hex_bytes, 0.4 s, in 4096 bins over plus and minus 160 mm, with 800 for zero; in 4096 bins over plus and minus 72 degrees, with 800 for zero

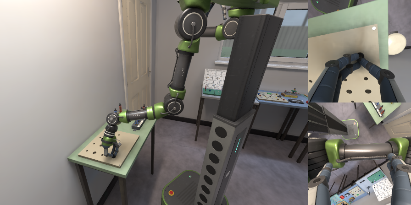R 400 -105 1109, 0 100 0, -63 0 78, 126, tips 0 -75 146, 12 74 147, -12 74 147. L -243 673 659, 5 99 9, -53 11 -84, 0, tips 0 9 145, 12 -10 147, -12 -4 145. Base. Camera 1537, 1 43 90, 100 -2 0

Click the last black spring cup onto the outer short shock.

80480180080080080000080080080080080080080080080079F66E5DF80080B868FFF800800800800800800800800800800800800
